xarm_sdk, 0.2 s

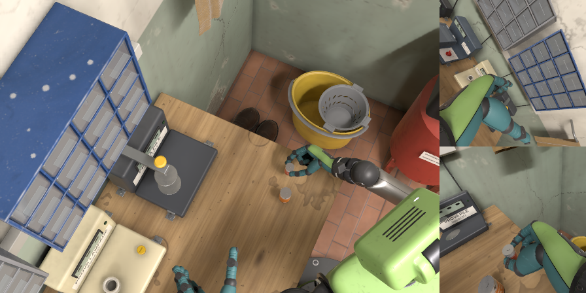R 437 9 934, 12 81 -58, 99 -14 1, 11, tips 15 28 124, 16 64 125, 6 44 67, -9 40 60, -21 39 54. L 203 356 1453, 97 -21 -10, -16 -90 40, 96, tips 15 12 123, 21 -106 124, 4 -106 125, -13 -107 122, -28 -104 102. Camera 45 361 2440, 34 -12 -93, -41 -91 -4
right.set_servo_cartesian([437.4, 9.1, 934.2, 179.1, -54.6, 82.6])
right.set_gripper_position(94)
right.move_thumb(15.0, 28.2, 124.3)
right.move_index(15.6, 63.5, 125.3)
right.move_middle(6.1, 44.0, 67.3)
right.move_ring(-9.4, 40.2, 59.7)
right.move_little(-20.6, 39.2, 53.9)
left.set_servo_cartesian([202.8, 356.4, 1453.1, 104.3, -65.7, 64.5])
left.set_gripper_position(850)
left.move_thumb(15.0, 11.9, 123.1)
left.move_index(21.1, -105.6, 124.2)
left.move_middle(4.0, -106.2, 125.3)
left.move_ring(-12.6, -106.9, 121.5)
left.move_little(-28.2, -104.4, 102.2)

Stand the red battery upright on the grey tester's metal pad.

right.set_servo_cartesian([440.9, 17.3, 945.2, 179.0, -54.6, 82.7])
right.set_gripper_position(0)
right.move_thumb(16.1, 39.4, 121.5)
right.move_index(17.2, 53.4, 122.5)
right.move_middle(6.1, 44.1, 64.3)
right.move_ring(-10.4, 41.2, 56.7)
right.move_little(-20.6, 40.2, 52.0)
left.set_servo_cartesian([202.9, 356.4, 1453.2, 104.2, -65.7, 64.5])
